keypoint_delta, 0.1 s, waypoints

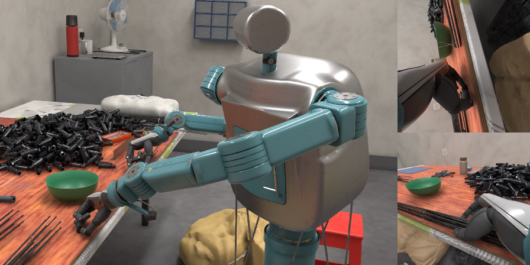R -190 533 1485, -8 75 -66, -99 0 12, 15, tips 15 24 124, 16 61 124, 6 46 62. L -280 552 1050, -59 71 -38, 54 0 -84, 6, tips 18 -31 106, 18 -60 107, 6 -44 72. Camera 553, 1 26 97, 100 -4 0

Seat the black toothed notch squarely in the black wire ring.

R500505501485498499514499496t502513497i501496499m500499500 L500502501497497503502497495t500499499i500504499m500500497
